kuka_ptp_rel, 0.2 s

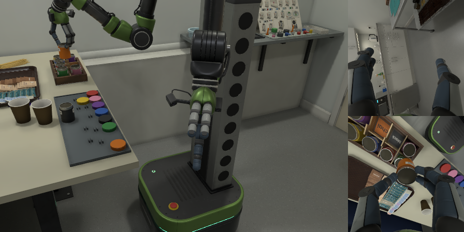R joints 10 8 123 -24 -98 -151, 493 -340 934, -1 1 -100, -65 76 1, 35, tips 0 -26 145, 12 26 146, -12 27 147. L joints 58 -9 134 0 -102 0, 323 599 952, 48 75 -45, -25 -38 -89, 126, tips 0 75 145, 12 -74 147, -12 -74 147. Torso joints 588. Base. Camera 573 1020 1306, -36 -79 -50, -91 41 3

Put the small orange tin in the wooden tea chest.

R: PTP_REL {A1 7.20, A2 -0.12, A3 -0.63, A4 4.22, A5 2.61, A6 -4.91}
R: GRIP(20.5)
